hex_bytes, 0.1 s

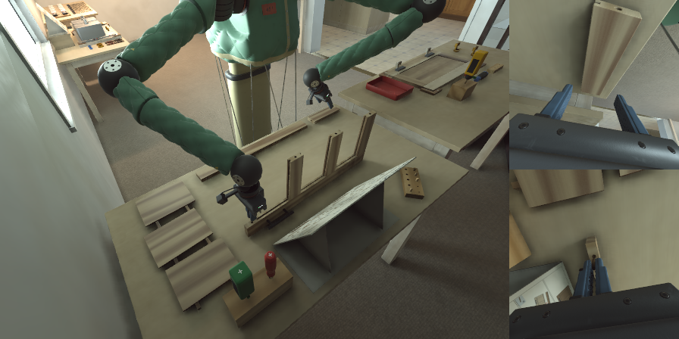R -56 689 498, 0 100 0, -59 0 81, 6. L 328 704 1213, 45 84 31, -57 0 82, 71. Base. Camera 782, -5 69 72, 100 7 0

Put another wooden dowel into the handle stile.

8097F781F8157ED800FFF8008008008008008005B9800800800
